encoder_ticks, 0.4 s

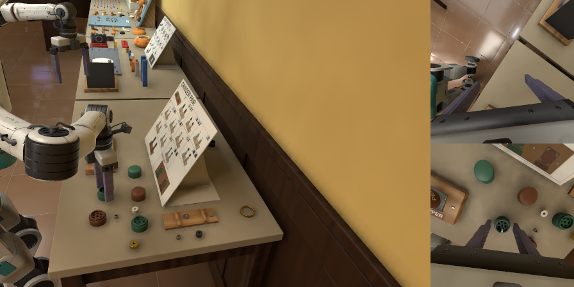R joints 104 73 -117 133 -96 77 60, 322 -289 26, 0 0 -100, 0 -100 0, 63. L joints 112 62 -97 108 -76 98 -21, 420 300 183, 0 0 -100, 93 37 0, 128. Torso joints 361. Base. Camera 74 -1070 693, 56 65 -51, 79 -60 11
3227,2874,721,3559,952,2929,2732,63,3321,2748,942,3279,1182,3164,1807,128,361,0,0,2048

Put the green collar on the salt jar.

3209,2869,714,3553,933,2913,2735,38,3321,2748,942,3279,1182,3164,1807,128,361,0,0,2048
